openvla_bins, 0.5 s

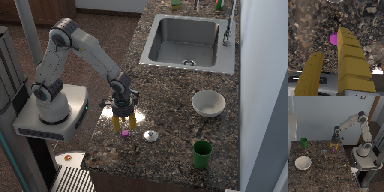R -83 126 1426, 2 72 69, 14 68 -72, 51. Camera 1132, -2 -72 -69

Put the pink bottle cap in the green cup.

128 149 148 128 128 128 127
